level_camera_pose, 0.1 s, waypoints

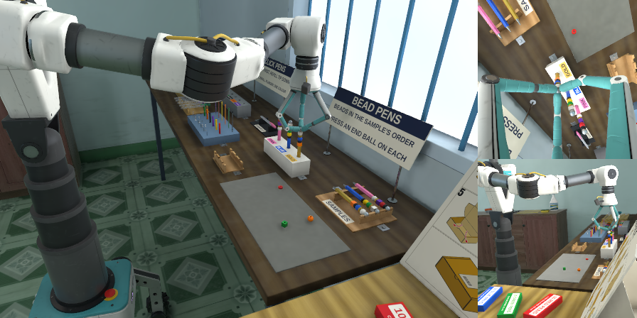R 180 399 902, 1 100 0, -78 0 63, 6, tips 0 -7 165, 9 6 165, -9 5 166. Base. Camera 506, 0 46 89, 100 0 0
R545600475501600500422500563006t500500500i500500500m500500500 B500500500

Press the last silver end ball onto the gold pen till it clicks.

R545603475501600499422501563005t500513492i481489488m519491488
